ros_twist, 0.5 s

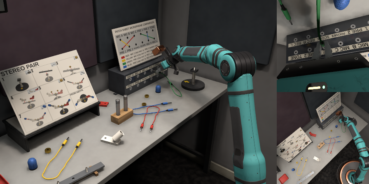R 316 -884 116, 49 -53 -69, 74 67 0, 12. Base. Camera 628 763 790, -9 -89 -45, -99 11 0

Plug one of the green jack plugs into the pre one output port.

twist: {linear: {x: 0.006, y: -0.005, z: 0.001}, angular: {x: 0.00, y: 0.02, z: 0.00}}
gripper: {position: 0.000}
cmd_vel: {linear: {x: 0.000, y: 0.000}, angular: {z: 0.000}}
